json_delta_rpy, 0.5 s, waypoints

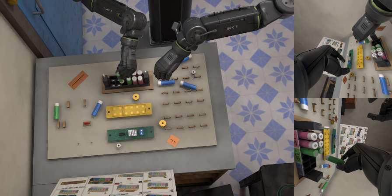R 443 -234 143, 32 -68 -67, 91 40 3, 5, tips 14 27 105, 13 52 105, 6 38 53, -8 36 47, -18 35 43. L 482 -79 202, 19 -11 -97, -52 83 -20, 11, tips 13 -23 105, 13 -56 106, 5 -37 62, -8 -34 55, -18 -33 50. Base. Camera 960 -101 1364, -32 -3 -95, 7 100 -6

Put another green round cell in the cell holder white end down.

{"right": {"position": {"x": -8.2, "y": 6.6, "z": -0.9}, "rotation": {"roll": -1.3, "pitch": -0.3, "yaw": 0.2}, "grip": 0.00, "thumb": {"thumb_x": 0.0, "thumb_y": 21.0, "thumb_z": -8.0}, "index": {"index_x": 3.8, "index_y": -18.9, "index_z": -7.5}, "middle": {"middle_x": 0.0, "middle_y": 0.0, "middle_z": -0.1}, "ring": {"ring_x": -0.1, "ring_y": 0.2, "ring_z": -0.2}, "little": {"little_x": 0.3, "little_y": 0.0, "little_z": 0.0}}, "left": {"position": {"x": 0.3, "y": -0.3, "z": -0.2}, "rotation": {"roll": 0.7, "pitch": -0.2, "yaw": 0.3}, "grip": 0.15, "thumb": {"thumb_x": 0.8, "thumb_y": 0.7, "thumb_z": 0.0}, "index": {"index_x": -0.1, "index_y": 0.2, "index_z": 0.0}, "middle": {"middle_x": 0.0, "middle_y": 0.1, "middle_z": 0.0}, "ring": {"ring_x": 0.0, "ring_y": 0.0, "ring_z": 0.1}, "little": {"little_x": 0.2, "little_y": 0.0, "little_z": 0.0}}, "base": {"forward": 0.1, "left": 0.4, "turn_left": 0.0}}
